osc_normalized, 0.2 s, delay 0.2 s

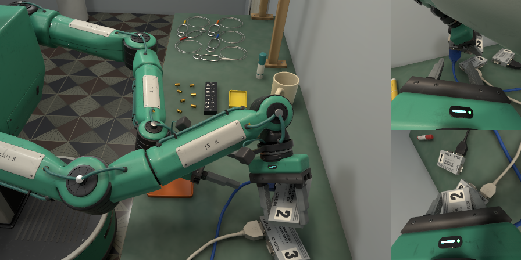R 835 -368 113, 20 -62 -76, -77 38 -51, 65. L 746 -258 117, 95 -24 -18, -28 -92 -27, 57. Camera 669 -753 696, -3 73 -68, 100 5 1

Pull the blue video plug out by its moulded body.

[0.000, 0.000, 0.000, 0.000, 0.000, 0.000, 0.01, 0.116, -0.028, -0.014, -0.012, -0.013, -0.014, -0.05]
